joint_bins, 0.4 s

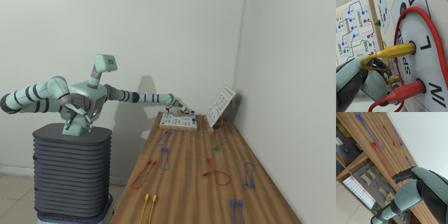R joints -62 56 99 122 132 -88 15, 244 -551 192, -1 -15 -99, 100 -1 -1, 81, tips 13 -10 103, 18 89 104, 3 90 105. L joints 56 70 -26 65 71 -43 -34, 721 546 39, 44 59 -67, -81 59 -2, 13, tips 14 -22 91, 14 -57 91, 6 -37 59. Torso joints 119. Base. Camera 671 -1568 543, -5 97 -23, 100 7 7

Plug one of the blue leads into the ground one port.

128 127 128 128 128 128 128 255 128 128 128 128 128 128 128 128 128 116 148 136 178 113 110 175 45 128 128 127 128 129 129 128 128 130 128 128 128 128
